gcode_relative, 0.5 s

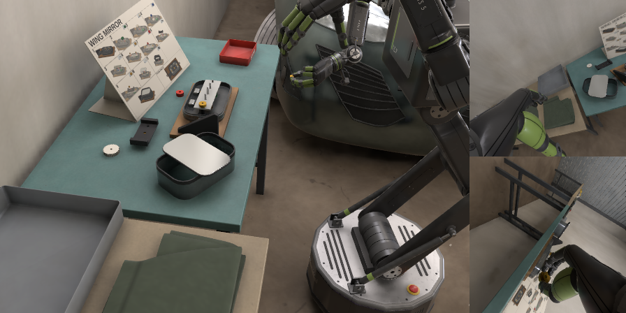R 327 -322 862, 93 -31 -20, 30 95 -9, 16, tips 15 31 124, 24 62 125, 6 62 125, -10 43 56, -22 42 51. L 458 381 1353, 0 0 -100, -100 0 0, 96, tips 15 12 123, 21 -106 124, 4 -106 125, -13 -107 122, -28 -104 102. Base. Camera 687 1237 1791, -7 -77 -63, -100 9 1

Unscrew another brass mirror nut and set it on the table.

T1 G91 G1 X77.5 Y-41.0 Z20.9 A3.4 B-2.3 C-5.1 S1.7
T2 G91 G1 X0.3 Y-0.1 Z-0.1
